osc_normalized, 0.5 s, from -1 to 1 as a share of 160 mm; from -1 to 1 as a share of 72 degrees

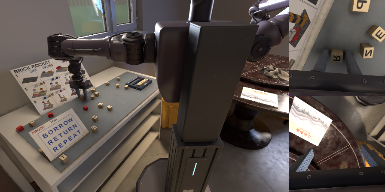R 399 -465 279, 0 0 -100, 0 100 0, 110. L 370 609 37, 0 0 -100, -18 -98 0, 38. Base. Camera -506 201 582, 84 -2 -53, -3 -100 -1

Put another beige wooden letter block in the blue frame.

[0.000, 0.000, 0.000, 0.000, 0.000, 0.000, -1.00, -0.001, -0.001, -0.004, 0.000, 0.000, 0.000, 1.00, 0.000, 0.000, 0.000]
